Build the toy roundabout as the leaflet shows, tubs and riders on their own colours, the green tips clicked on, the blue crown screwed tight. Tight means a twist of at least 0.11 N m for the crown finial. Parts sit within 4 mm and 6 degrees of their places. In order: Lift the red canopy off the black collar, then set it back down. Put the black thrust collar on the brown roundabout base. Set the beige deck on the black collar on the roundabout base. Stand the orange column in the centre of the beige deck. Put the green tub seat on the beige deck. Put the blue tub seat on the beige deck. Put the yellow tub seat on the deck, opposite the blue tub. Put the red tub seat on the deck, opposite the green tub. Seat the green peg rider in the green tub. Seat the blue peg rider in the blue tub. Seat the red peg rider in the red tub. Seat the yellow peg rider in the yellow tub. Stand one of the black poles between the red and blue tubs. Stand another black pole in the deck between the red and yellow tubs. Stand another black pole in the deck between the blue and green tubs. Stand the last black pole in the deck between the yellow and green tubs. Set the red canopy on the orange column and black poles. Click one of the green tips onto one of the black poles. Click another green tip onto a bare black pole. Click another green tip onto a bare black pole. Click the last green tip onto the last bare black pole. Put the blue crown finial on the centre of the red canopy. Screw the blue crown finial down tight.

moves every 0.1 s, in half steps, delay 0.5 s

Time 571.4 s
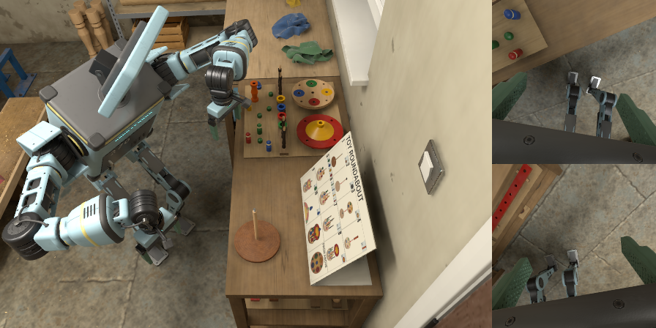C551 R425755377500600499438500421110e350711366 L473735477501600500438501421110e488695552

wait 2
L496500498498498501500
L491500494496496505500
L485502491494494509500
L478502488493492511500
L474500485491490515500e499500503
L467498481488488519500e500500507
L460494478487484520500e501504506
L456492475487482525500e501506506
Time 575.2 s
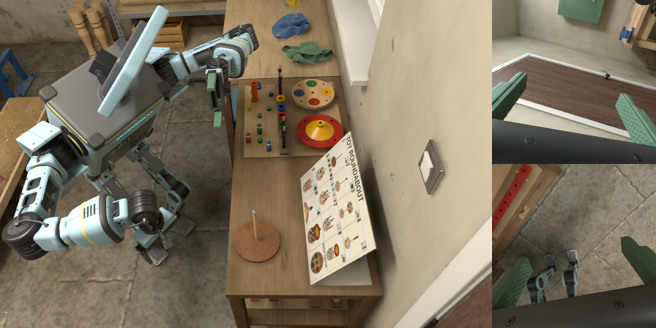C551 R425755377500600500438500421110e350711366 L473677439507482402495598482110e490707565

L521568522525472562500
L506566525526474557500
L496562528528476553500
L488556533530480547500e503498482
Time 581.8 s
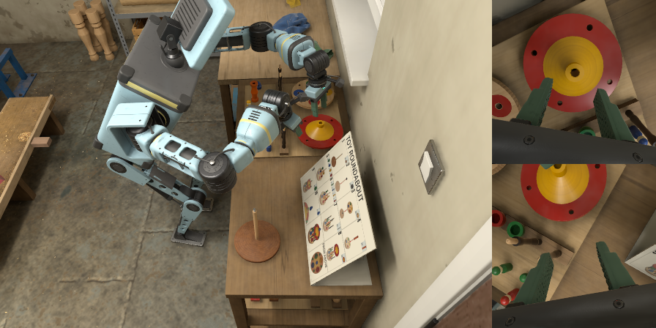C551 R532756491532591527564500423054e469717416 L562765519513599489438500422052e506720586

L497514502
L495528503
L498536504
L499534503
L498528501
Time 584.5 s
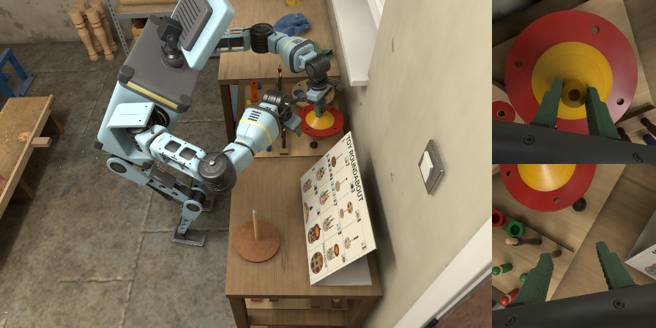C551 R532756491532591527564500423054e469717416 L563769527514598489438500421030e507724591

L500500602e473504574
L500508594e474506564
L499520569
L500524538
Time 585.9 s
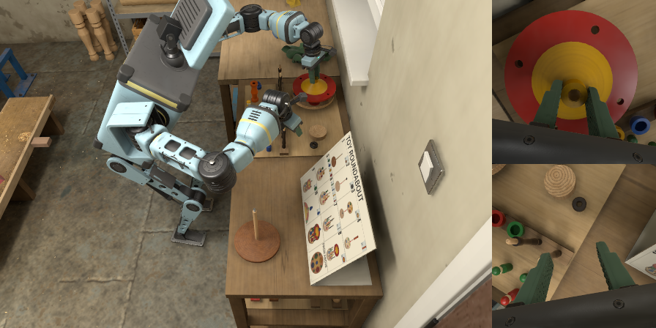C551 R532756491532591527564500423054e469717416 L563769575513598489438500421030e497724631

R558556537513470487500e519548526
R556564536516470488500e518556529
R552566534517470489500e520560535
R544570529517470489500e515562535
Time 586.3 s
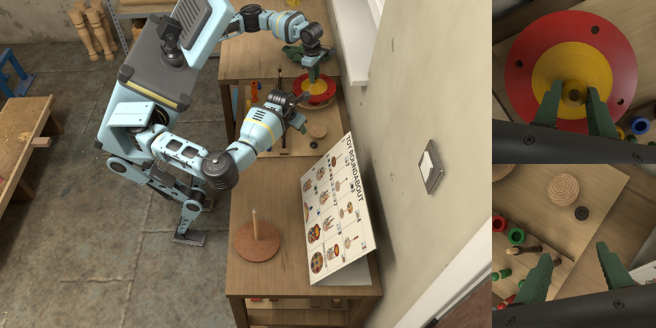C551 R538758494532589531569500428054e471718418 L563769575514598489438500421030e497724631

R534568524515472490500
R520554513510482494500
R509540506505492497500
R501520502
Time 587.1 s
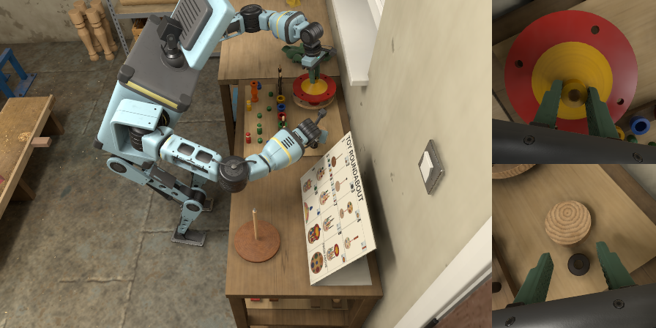C551 R557784505525577559592501460054e478741431 L563769575513598489438500421030e497725631

R498538501
R500526500
R500514500
hold
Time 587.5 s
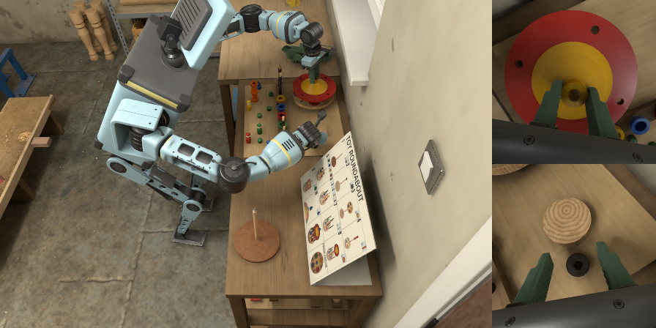C551 R556786506525576559592500461054e478743432 L563769575513598489438500421030e497725631

hold
R498500501500500500460
R500500500500500500460
R499500498500500500460
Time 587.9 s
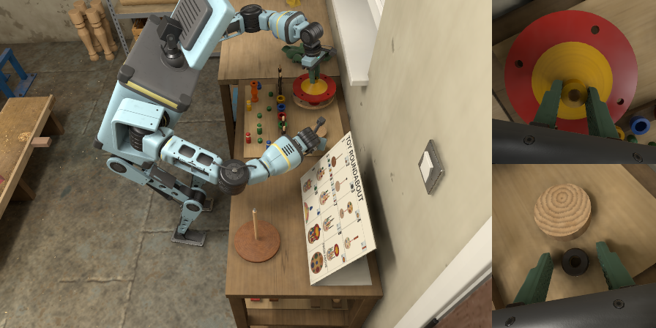C551 R556794505525577559592501461054e477747433 L563769575513598489438500421030e497725631

R499500498500500500465
R500500500
hold
hold
hold
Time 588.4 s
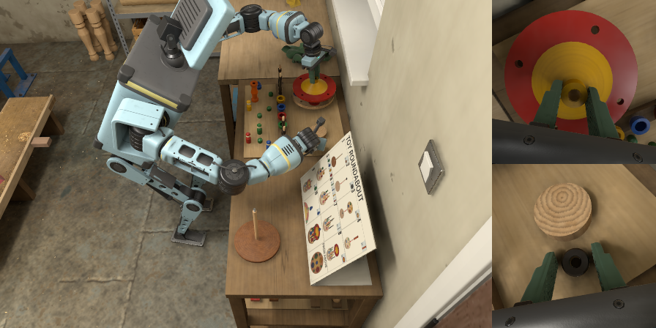C551 R556794506525577559592500461035e477747433 L563769575513598489438500421030e497725631

R499478498
R496454493e503470486
R487434475
R474424455
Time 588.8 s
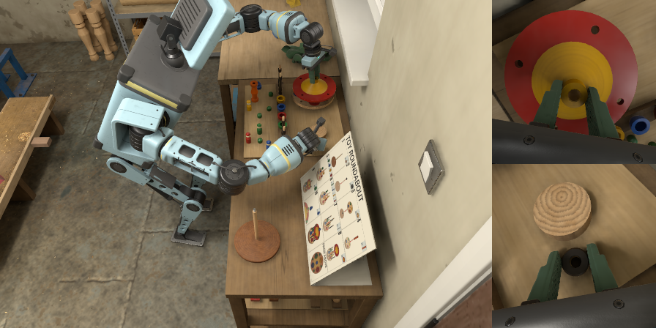C551 R556794506525577559592500461032e477747433 L563769575513598489438500421030e497725631

R464428435500498500500
R457438423 L499496498
R453448416e450474428 L500484488
R450454413 L500470469
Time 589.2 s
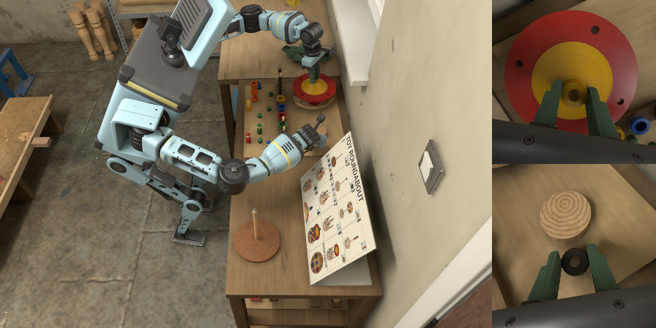C551 R556789505525577559592500460032e477744431 L563769575513598489438500421030e497725631

R449458411 L501474441
R449460411 L501486415e525484442
R451462410 L500498401
R451460410e433480450 L500504398
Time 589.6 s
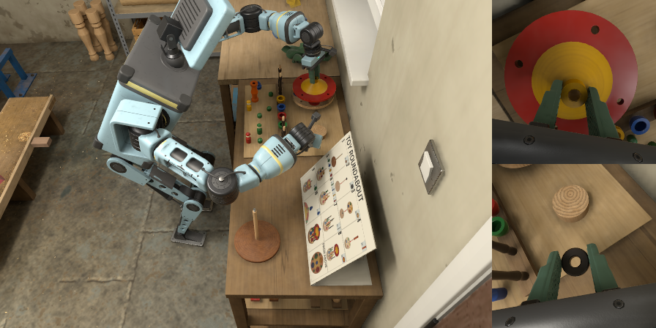C551 R547772490526577559592500461032e470738418 L563769575513598489438500421030e497725631

R449460411 L500510398
R449460411 L499514397
R451462410 L499518397
R451460410 L501522400
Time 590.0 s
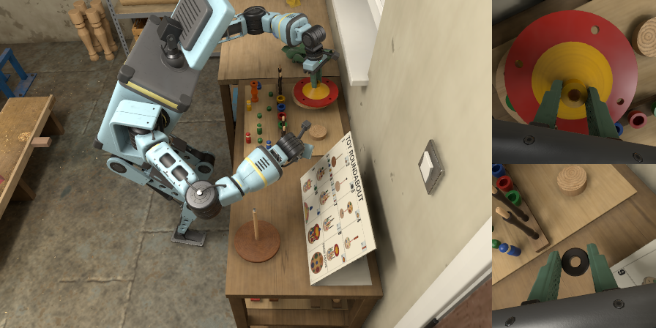C551 R537764473525577559592500461032e457734403 L563765563513598489438499421030e501722622

R451460410 L500530410
R451462410e441482478 L500536425e500510425
R450462413 L501536452
R450460413 L499532479
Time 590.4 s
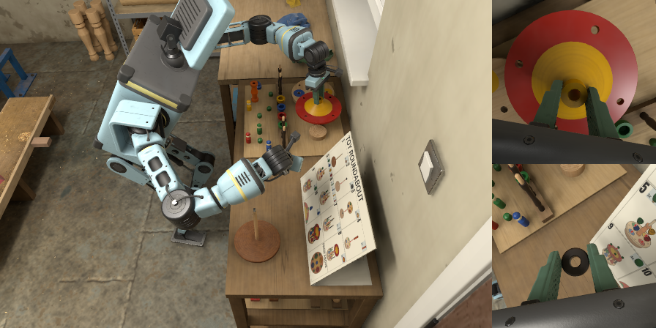C551 R525754451525577559592500461032e442730393 L563767537513599489438500421030e506722605

R450462413 L501526497
R451466410 L500520500500500500523
R452474412 L500510500
R455484420
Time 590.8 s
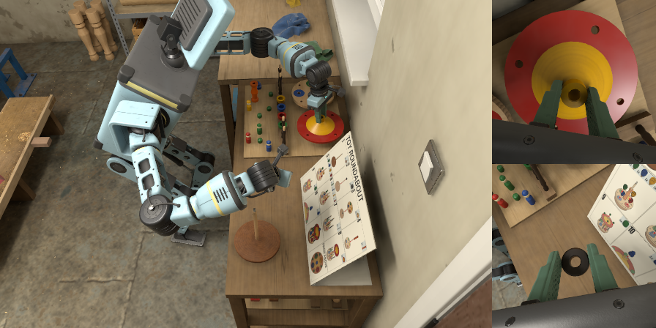C551 R513745431525577559592500461032e429727388 L563775518513599489438500421030e507725586

R468504442
R482520467
R493516485
L500498500
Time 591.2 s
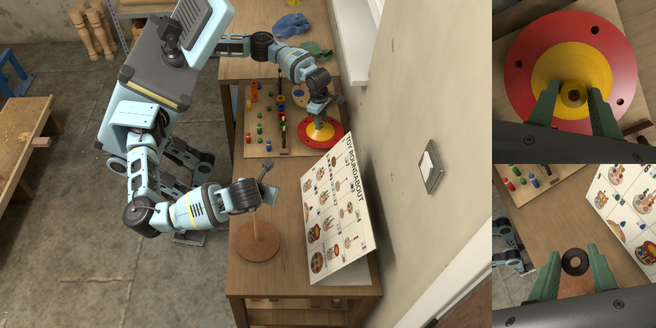C551 R502737411525577559592500461032e419725385 L563780517514598489438500421044e506728583

L500482500
R500500500 L500464500
L499454503
L499448506
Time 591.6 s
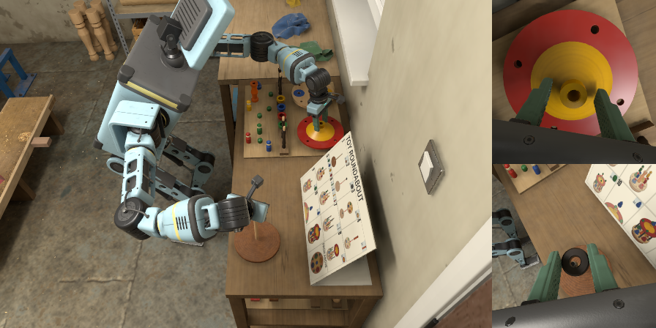C551 R496739401525577559592500461032e413725384 L563780517514598489438500421053e506728583

L501436513
L502424522e498456515
Re497496499 L500412531e499450517
L500404533e497450518
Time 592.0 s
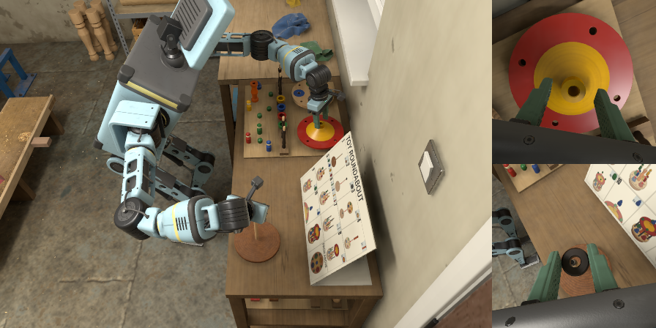C551 R496739400525577559592500461032e413725384 L563775517514598489438500421053e506727583

L500404533e492448514
L501414532
L500430523
L499452517
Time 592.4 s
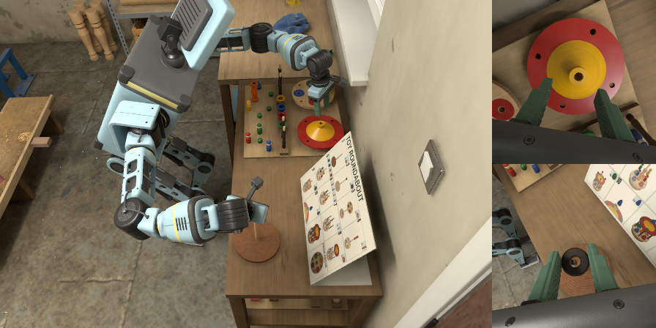C551 R496739400525577559592500461032e413725384 L563762520514598489438500421053e506719585

L498478508
L501494502
hold
L500500500
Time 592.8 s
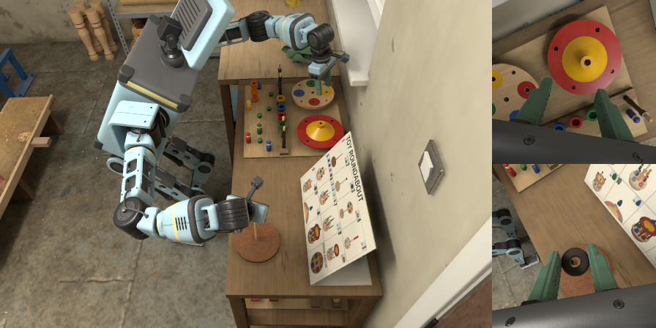C551 R496739400525577559592500461032e412724384 L563740528514598489438500421053e505708588

R498502501
R495508508
R493516511503500501500
R495518508
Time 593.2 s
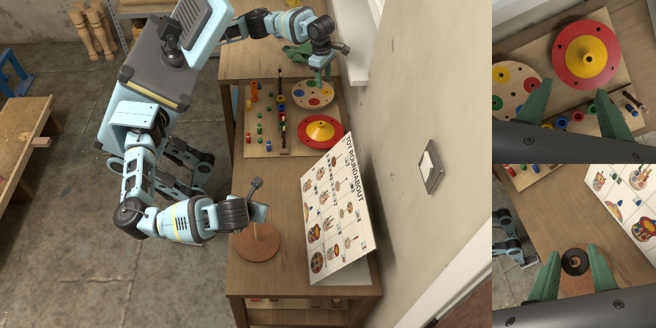C551 R496739400525577559592500461032e412724384 L563735530514598489438500421053e504705589

R498516504
R498516501
R500518500
R500522500
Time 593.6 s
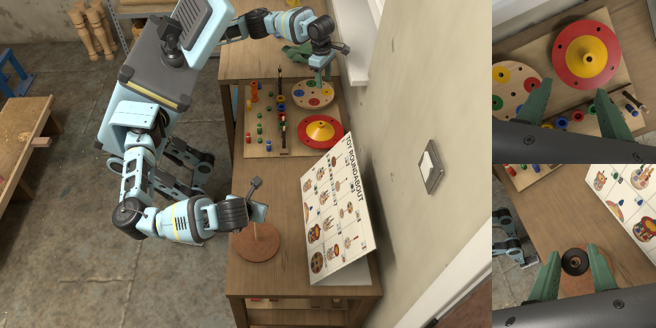C551 R495740401525577559592500461032e411724384 L563735530514598489438500421053e504705588

R500528500
R500538500
R500550500
R500560500
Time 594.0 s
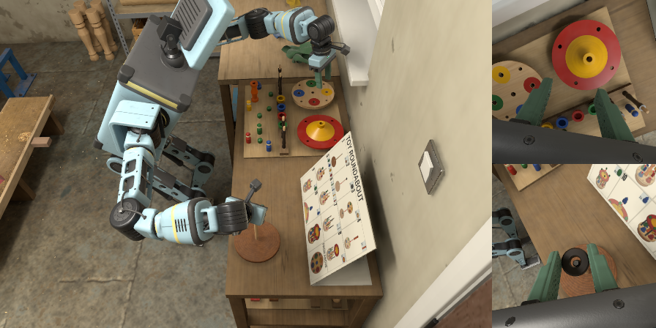C551 R494744402525576560592501461032e409725384 L563735530514598489438500421053e504705588

R500568500
R501572502
R501572502
R500572500
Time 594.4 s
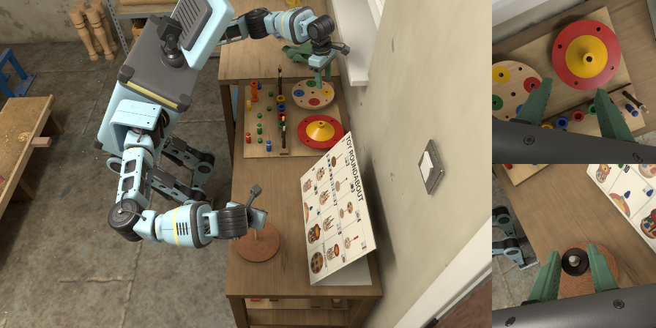C551 R494751402525576560592501461032e408726384 L563735530514598489438500421053e504705588

R502570499
R500570500
R500564500
R499550498
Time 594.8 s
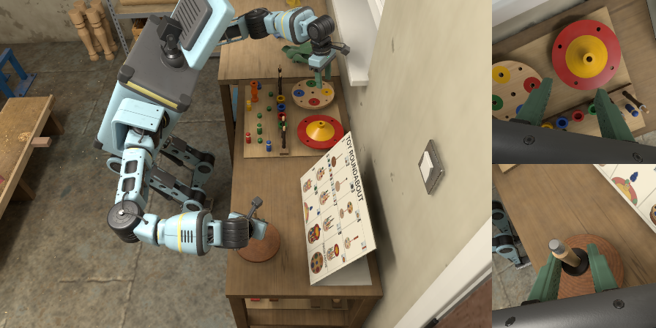C551 R495766402524576560592501461032e406728384 L563735530514598489438500421053e504705589

R501536497
R500526500
R500520500
R500512500
